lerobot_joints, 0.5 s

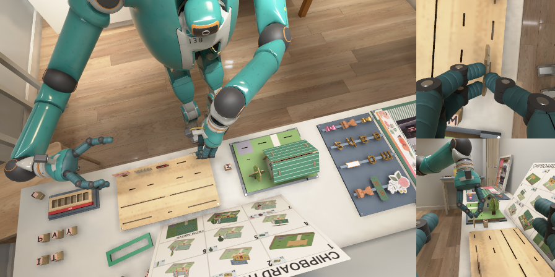R joints 9 51 25 70 139 -94 3, 396 -448 1005, 41 91 6, 91 -41 5, 104, tips 0 -61 146, 12 60 147, -12 60 147. L joints 74 0 -43 65 57 -85 50, 461 -196 901, 1 -39 -92, -97 22 -11, 0, tips 0 7 145, 12 -8 146, -12 -8 146. Torso joints 482. Base. Camera 657 -251 1524, -33 14 -93, 47 88 -3
{"right_j1.pos": 8.9, "right_j2.pos": 51.5, "right_j3.pos": 24.6, "right_j4.pos": 69.6, "right_j5.pos": 139.0, "right_j6.pos": -94.2, "right_j7.pos": 2.8, "right_grip.pos": 82, "right_thumb_x.pos": 0.0, "right_thumb_y.pos": -61.1, "right_thumb_z.pos": 145.9, "right_index_x.pos": 11.5, "right_index_y.pos": 59.8, "right_index_z.pos": 147.1, "right_middle_x.pos": -11.5, "right_middle_y.pos": 60.3, "right_middle_z.pos": 147.0, "left_j1.pos": 74.1, "left_j2.pos": -0.4, "left_j3.pos": -43.2, "left_j4.pos": 64.7, "left_j5.pos": 57.3, "left_j6.pos": -85.2, "left_j7.pos": 50.0, "left_grip.pos": 0, "left_thumb_x.pos": 0.0, "left_thumb_y.pos": 6.7, "left_thumb_z.pos": 144.9, "left_index_x.pos": 11.5, "left_index_y.pos": -8.0, "left_index_z.pos": 146.0, "left_middle_x.pos": -11.5, "left_middle_y.pos": -7.8, "left_middle_z.pos": 146.1, "t1.pos": 482.3, "forward.pos": 0.0, "left.pos": 0.0, "turn_left.pos": 0.0}

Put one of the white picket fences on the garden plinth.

{"right_j1.pos": 8.9, "right_j2.pos": 51.5, "right_j3.pos": 24.6, "right_j4.pos": 69.6, "right_j5.pos": 139.0, "right_j6.pos": -94.2, "right_j7.pos": 2.8, "right_grip.pos": 83, "right_thumb_x.pos": 0.0, "right_thumb_y.pos": -61.3, "right_thumb_z.pos": 145.8, "right_index_x.pos": 11.5, "right_index_y.pos": 60.2, "right_index_z.pos": 147.0, "right_middle_x.pos": -11.5, "right_middle_y.pos": 60.0, "right_middle_z.pos": 146.8, "left_j1.pos": 66.4, "left_j2.pos": 14.5, "left_j3.pos": -38.6, "left_j4.pos": 78.0, "left_j5.pos": 61.8, "left_j6.pos": -90.8, "left_j7.pos": 44.1, "left_grip.pos": 0, "left_thumb_x.pos": 0.0, "left_thumb_y.pos": -8.2, "left_thumb_z.pos": 136.7, "left_index_x.pos": 11.5, "left_index_y.pos": 4.4, "left_index_z.pos": 140.6, "left_middle_x.pos": -11.5, "left_middle_y.pos": 4.6, "left_middle_z.pos": 140.6, "t1.pos": 482.4, "forward.pos": 0.0, "left.pos": 0.0, "turn_left.pos": 0.0}
